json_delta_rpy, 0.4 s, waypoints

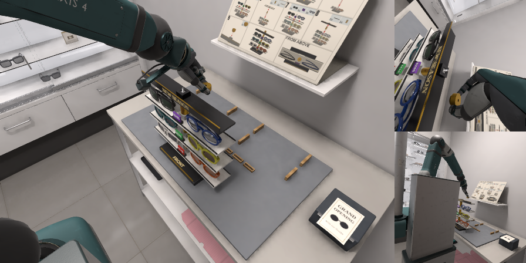R 187 -505 360, -35 -44 -83, 80 -60 -2, 15, tips 15 24 124, 15 64 125, 7 45 63. Base. Camera -196 -159 712, 54 -44 -71, -66 -75 -3

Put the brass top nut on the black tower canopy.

{"arm": {"position": {"x": 63.0, "y": 26.5, "z": 12.6}, "rotation": {"roll": -0.6, "pitch": -1.0, "yaw": 6.8}, "grip": 0.00, "thumb": {"thumb_x": 0.5, "thumb_y": 12.8, "thumb_z": -2.8}, "index": {"index_x": 1.4, "index_y": -11.7, "index_z": -4.0}, "middle": {"middle_x": 0.0, "middle_y": 0.0, "middle_z": -0.1}}, "base": {"forward": -0.2, "left": 0.0, "turn_left": 0.0}}
